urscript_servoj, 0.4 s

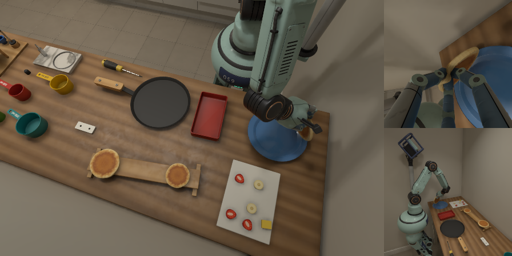R joints -22 25 126 55 59 28, 233 295 127, -49 59 -64, 42 -49 -77, 3, tips 0 -8 148, 8 6 148, -9 6 148. Torso joints 312. Base. Camera 656 128 723, -33 -22 -92, -48 88 -4
servoj([-0.3832, 0.4331, 2.1971, 0.9623, 1.0379, 0.4869])
rq_move(249)
set_thumb([0.000, -0.008, 0.148])
set_index([0.008, 0.006, 0.148])
set_middle([-0.009, 0.006, 0.148])
set_torso([0.312])
set_base([0.000, 0.000, 0.0000])

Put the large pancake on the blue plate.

servoj([-0.3026, 0.5096, 2.1651, 0.9253, 1.0424, 0.4202])
rq_move(255)
set_thumb([0.000, -0.002, 0.146])
set_index([0.003, 0.001, 0.145])
set_middle([-0.005, 0.003, 0.145])
